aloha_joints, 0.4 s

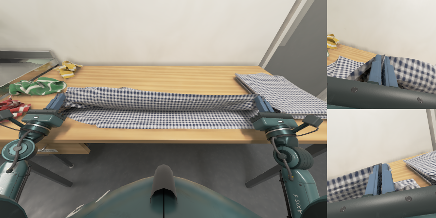R joints -17 18 23 129 -136 14 -12, 458 -373 928, 97 -2 24, -1 -100 -7, 5. L joints -17 30 25 118 -88 11 -48, 479 417 922, 97 -7 23, -9 -99 8, 4. Torso joints 268. Base. Head 0 43. Camera 112 0 1201, 73 0 -68, 0 -100 0
[-0.292, 0.532, 0.441, 2.062, -1.541, 0.193, -0.831, 0.03, -0.296, 0.313, 0.396, 2.254, -2.380, 0.240, -0.216, 0.04, 0.268, 0.000, 0.000, 0.000, 0.001, 0.752]

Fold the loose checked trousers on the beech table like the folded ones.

[-0.083, 0.413, 0.522, 2.146, -2.182, 0.583, -0.157, 0.01, -0.019, 0.235, 0.449, 2.291, -2.501, 0.697, -0.032, 0.02, 0.267, 0.000, 0.000, 0.000, 0.002, 0.752]
